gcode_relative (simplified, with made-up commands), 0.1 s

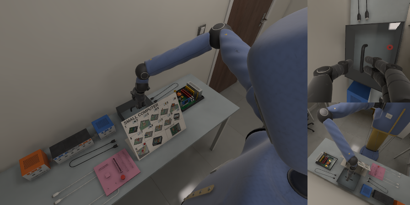R 858 -229 168, 41 -5 -91, -91 8 -42, 30, tips 0 -27 177, 15 25 178, -15 25 178. Base. Camera 135 196 1065, 52 -42 -74, -65 -76 -3

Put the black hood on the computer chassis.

G91 G1 X2.1 Y0.1 Z-6.1 A0.0 B0.0 C0.0 S30.0
